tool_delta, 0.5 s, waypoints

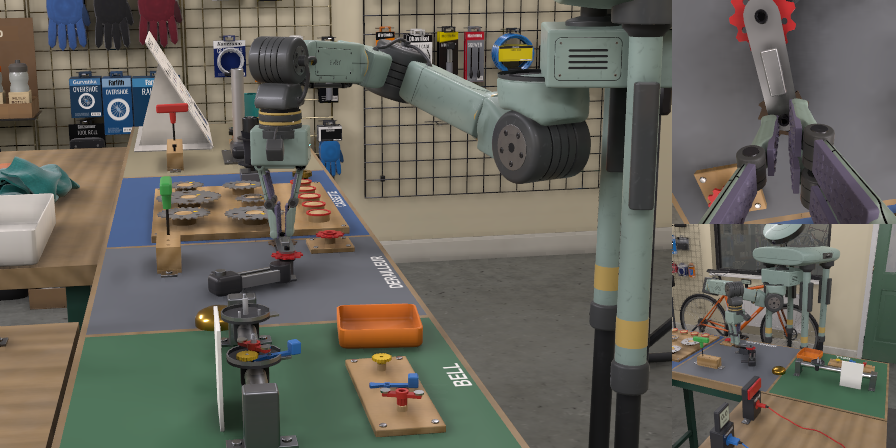R -86 388 1638, 0 100 0, -100 0 7, 7. Base. Camera 452, 0 23 97, 100 1 0

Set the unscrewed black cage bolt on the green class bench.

R500502497500500462493
